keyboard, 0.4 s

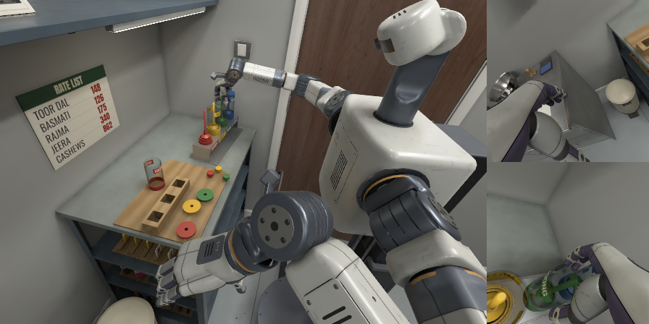R -76 516 1174, 0 100 0, -53 0 85, 69, tips 15 4 125, 24 88 125, 6 89 125, -10 41 57, -22 40 52. L -34 404 192, 0 100 0, 100 0 -8, 96, tips 15 12 123, 21 -106 124, 4 -106 125, -13 -107 122, -28 -104 102. Base. Camera 1589, 4 61 79, 100 -7 0

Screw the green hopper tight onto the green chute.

R> f1 q30 z5 thumb 0 1 0 index -1 -1 0 middle 0 -1 0 ring 0 0 4 little 1 -1 5
